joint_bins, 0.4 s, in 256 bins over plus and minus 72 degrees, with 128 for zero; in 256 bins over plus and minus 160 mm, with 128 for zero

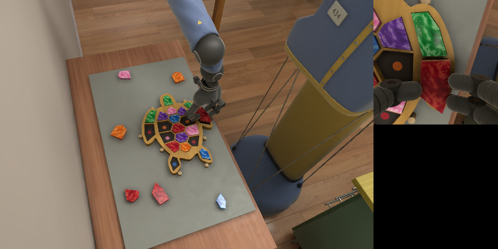R joints 90 34 -114 130 -71 -14 -1, 502 -124 912, -3 0 -100, -100 -8 3, 32, tips 0 -29 159, 15 25 160, -15 25 160. Torso joints 824. Camera 886 384 1813, -28 -46 -84, -91 42 8

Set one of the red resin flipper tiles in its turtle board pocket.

128 127 128 127 127 128 129 29 128 128 128 128 128 128 128 128 128 128
